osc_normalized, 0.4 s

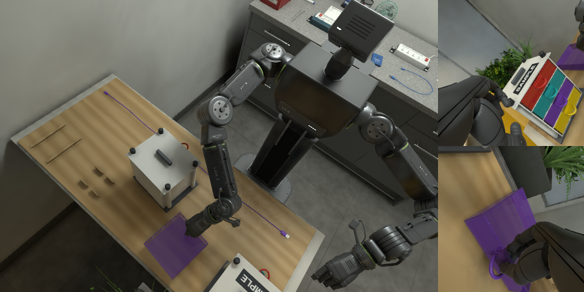R 626 -68 44, -6 -38 -92, 100 -5 -4, 4, tips 13 32 104, 18 48 105, 7 48 104, -8 36 47, -19 35 43. L 543 303 250, 34 -8 -94, -83 44 -34, 15, tips 14 -19 90, 14 -59 92, 6 -36 62, -8 -34 55, -18 -32 50. Base. Camera 829 45 1010, -47 -22 -85, -62 78 14

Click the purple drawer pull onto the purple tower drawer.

[-0.007, 0.003, 0.016, 0.000, 0.000, 0.000, 1.00, 0.000, 0.000, 0.000, 0.000, 0.000, 0.000, 0.000, 0.000, 0.000, 0.000, 0.000, 0.000, 0.000, 0.000, 0.000, -0.003, 0.000, 0.002, 0.000, 0.000, 0.000, 0.61, 0.000, 0.000, 0.000, 0.000, 0.000, 0.000, 0.000, 0.000, 0.000, 0.000, 0.000, 0.000, 0.000, 0.000, 0.000, 0.000, 0.000, 0.000]
